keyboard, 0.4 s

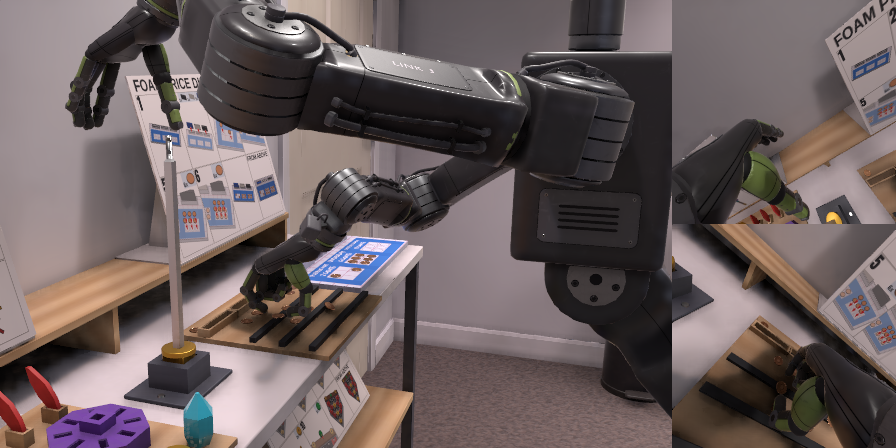R -88 380 1023, -2 100 1, -94 -2 34, 18, tips 17 24 107, 17 70 108, 6 43 74, -10 40 66, -21 39 59. L -253 71 889, 0 100 0, 95 0 -31, 96, tips 15 12 123, 21 -106 124, 4 -106 125, -13 -107 122, -28 -104 102. Base. Camera 395, 0 22 97, 100 -1 0

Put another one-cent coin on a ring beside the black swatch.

R> f3 x9 thumb 0 2 0 index 0 -7 0
